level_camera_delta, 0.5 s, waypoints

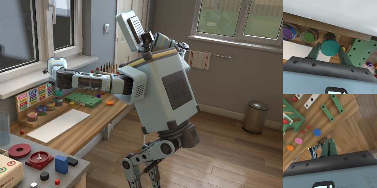R 69 577 2079, 0 100 0, 74 0 67, 3. L -503 706 1587, 0 100 0, 37 0 93, 57. Base. Camera 832, 3 39 92, 100 -9 0

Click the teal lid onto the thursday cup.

R500500500500500500504 L501507499500500500493
